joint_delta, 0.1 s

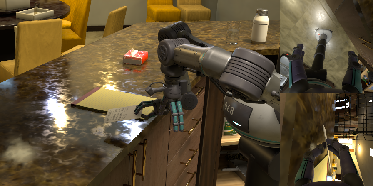R joints 136 64 -58 122 -65 93 -6, 193 -434 69, 94 -21 -26, 25 -6 97, 0, tips 0 -3 96, 8 4 97, -8 5 96. L joints 123 3 81 91 123 83 -7, 272 -48 221, 0 0 -100, 0 -100 0, 83, tips 0 50 96, 8 -49 97, -8 -49 97. Torso joints 546. Camera 750 878 681, -37 -86 -35, -92 38 5

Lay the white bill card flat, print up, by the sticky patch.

R546411556549642414520500t500513492i500488494m500491496
